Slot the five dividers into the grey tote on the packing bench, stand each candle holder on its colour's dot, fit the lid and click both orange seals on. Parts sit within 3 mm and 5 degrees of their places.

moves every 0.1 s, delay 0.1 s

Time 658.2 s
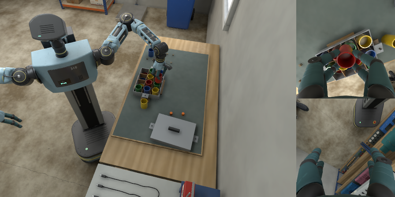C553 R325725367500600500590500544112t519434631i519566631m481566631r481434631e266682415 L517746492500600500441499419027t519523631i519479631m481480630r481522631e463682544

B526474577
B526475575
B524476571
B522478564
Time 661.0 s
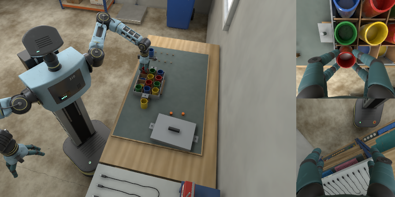C553 R364725330500600500567500574112t519434631i519566631m481566631r481434631e291682352 L495764520499600500477499403027t519522630i519479631m481480630r481522631e429683546

L499500500t500501500i500499500m500499500r500501500
Lt500503500i500497500m500497500r500503500
Lt500504500i500497500m500496500r500503500
hold
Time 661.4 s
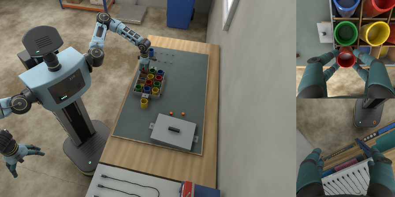C553 R363725330500600500567500574112t519434631i519566631m481566631r481434631e291682352 L495764520500600500477499403032t519525631i519477631m481478631r481525631e429683546

Lt500500499
Lt499500500i500497500m500497500r500501500
L500498500m500497500r500501500
L500490500t500501501r500501500e496502501
L500480504r500501500
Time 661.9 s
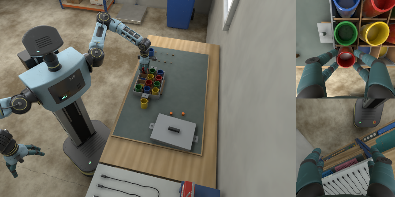C553 R363725330500600500567500574112t519434631i519566631m481566631r481434631e291682352 L495764520500600500477499403037t518527631i519474631m481474631r481526631e429683546

L503475520i500499500
L508476539t500503500i500497500m500497500r500503500
L511483553r500503500
L513490560e499504501
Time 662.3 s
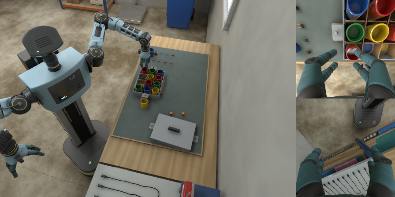C553 R363726330500600500567500574112t519434631i519566631m481566631r481434631e291682352 L498755531500600499477499403042t519529631i519471631m481471631r481528631e425683546

L513495563e504508502
L513498564
L513500564
L513501563502500499500
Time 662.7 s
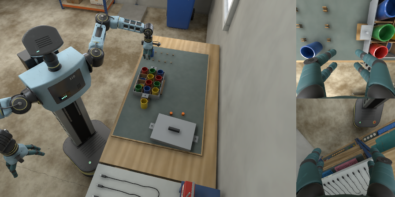C553 R363725330500600500567500574112t519434631i519566631m481566631r481434631e291682352 L502754550499600498477498403044t519530631i519470631m481470631r481529631e427685547

L513503561
L512506557
L509509545
L506511531
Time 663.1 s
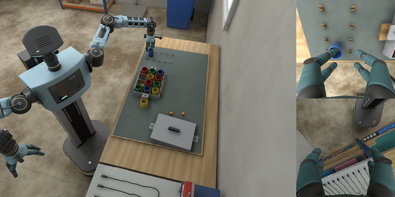C553 R363725330500600500567500574112t519434631i519566631m481566631r481434631e291682352 L507755571500600499477499403044t519530631i519470631m481470631r481530631e434688547

L503508516
hold
hold
hold
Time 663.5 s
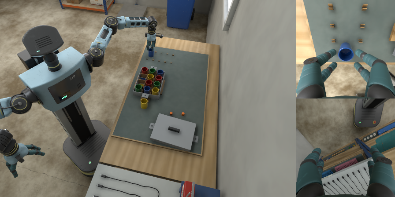C553 R364725330500600500567500574112t519434631i519566631m481566631r481434631e291682352 L508758577500600500477500403044t519530631i519470631m481470631r481530631e439691546

hold
L499512499
L499523499t500495500i500505500m500505500r500495500e501510501
L499524499
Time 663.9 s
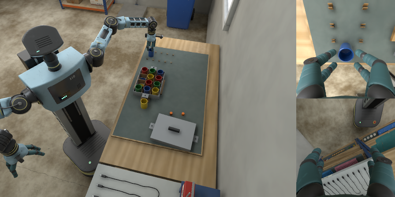C553 R363725330500600500567500574112t519434631i519566631m481566631r481434631e291682352 L508760577500600500477500403044t519530631i519470631m481470631r481529631e439691546

L499515499t500495500i500505500r500495500
Lt500495500i500505500m500505500r500495500
Lt500495500i500505500m500505500r500495500
Lt500495500i500505500r500495500
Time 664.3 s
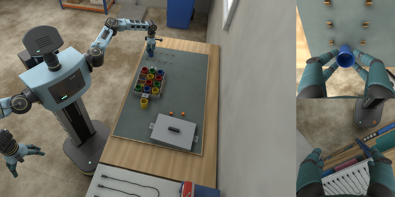C553 R364725330500600500567500574112t519434631i519566631m481566631r481434631e291682352 L508766577500600500477500403031t519523631i519476631m481476631r481523631e439694546

Lt500501500i500499500m500499500r500495500
L500500500t500497499i500504499m500503499r500497499
Lt500493498i500510497m500510497r500492497
Lt500490497i500514496m500514496r500490496
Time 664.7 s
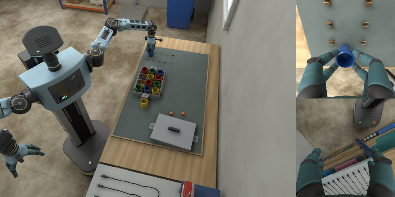C553 R363725330500600500567500574112t519434631i519566631m481566631r481434631e291682352 L508766577500600500477500403030t519523631i519477631m481476631r481521631e439694546

hold
Lt500493498r500490497
L499494499m500511497
L499485498
L498472492
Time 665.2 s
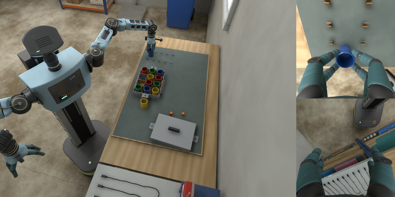C553 R364725330500600500567500574112t519434631i519566631m481566631r481434631e291682352 L508764577500600500477500403026t519521631i519479631m481479631r481520631e439693546

L495461482
L492456470t499493498i500512496m500512497r500489497
L490460458t499491498i500514496m500513496r500487496
L488469448t499490497i500516495m500515495r500485495e476485500
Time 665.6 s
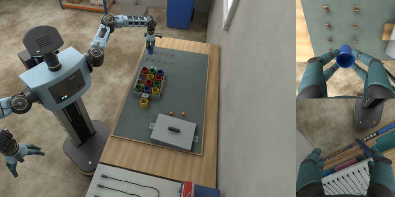C553 R364725330500600500567500574112t519434631i519566631m481566631r481434631e291682352 L506751568501600501477501403026t519521631i519479631m481479631r481520631e433686547

L487479443m500516495e477490500
L487487440r500485495
L487493439
L487496438
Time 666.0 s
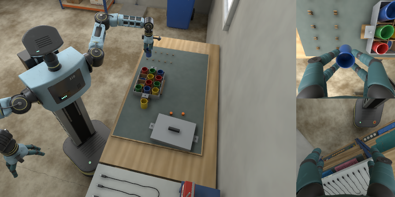C553 R363725330500600500567500574112t519434631i519566631m481566631r481434631e291682352 L502745550501600501477501403026t519520631i519479631m481479631r481520631e426683547

L486499438
L486500438
L486501438e501498499
L487501439e506500500
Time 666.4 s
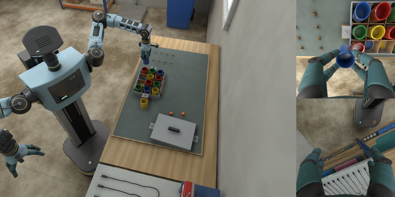C553 R363725330500600500567500574112t519434631i519566631m481566631r481434631e291682352 L497745526501600501477501403025t519520631i519479631m481479631r481520631e423680546

L487502441e510501500
L489503449
L491505461
L494504475
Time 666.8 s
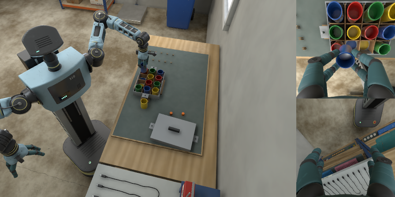C553 R363726330500600500567500574112t519434631i519566631m481566631r481434631e291682352 L493746510501600501477501403025t519520631i519479631m481479631r481520631e426680546

L496503487
hold
hold
L500499500499499500500
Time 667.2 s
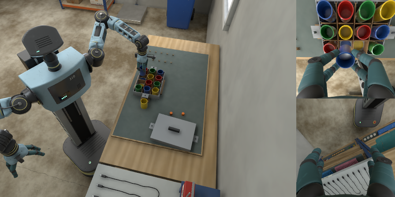C553 R363725330500600500567500574112t519434631i519566631m481566631r481434631e291682352 L492747505500600501477501403025t519520631i519479631m481479631r481520631e428680545

hold
hold
L499510501
L499521501
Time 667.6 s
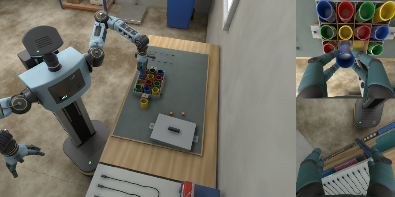C553 R363725330500600500567500574112t519434631i519566631m481566631r481434631e291682352 L492747505500600500478500402025t519520631i519479631m481479631r481520631e428680545

L499532501
L499536500
L499534500
L499528500
